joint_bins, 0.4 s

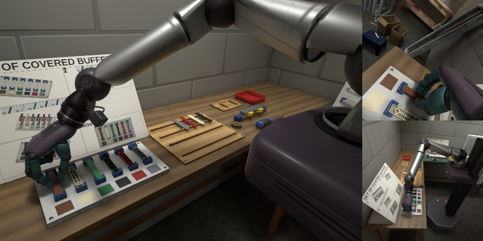R joints -3 80 56 81 -41 25 -45, 449 429 34, -1 4 -100, -12 99 4, 10, tips 15 34 125, 24 59 125, 7 60 125, -10 40 66, -21 39 59. Torso joints 749. Base. Camera -33 405 398, 74 -50 -45, -53 -85 6

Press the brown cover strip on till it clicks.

126 125 127 128 128 130 130 3 128 133 127 128 127 128 128 126 128 128 128 127 128 128 127 128 128 128 128
